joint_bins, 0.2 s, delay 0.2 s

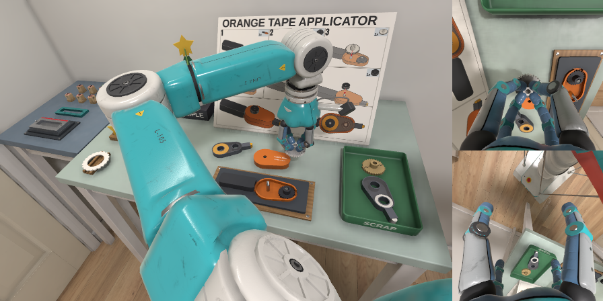R joints 108 21 -69 107 106 -90 19, 287 43 152, 0 0 -100, 0 100 0, 126, tips 0 -73 123, 72 0 123, 0 72 123, -72 0 123. L joints 56 82 -45 109 -88 93 -79, 429 405 66, 0 1 -100, -48 -88 -1, 10, tips 0 12 123, 11 0 122, 0 -11 122, -12 0 122. Torso joints 353. Camera 17 249 465, 55 49 -68, 57 -81 -12

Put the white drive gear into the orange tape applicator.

128 128 128 128 128 128 128 255 128 128 128 128 128 128 128 128 128 128 128 128 111 158 134 155 138 107 130 0 128 128 128 128 128 128 128 128 128 128 128 128 128
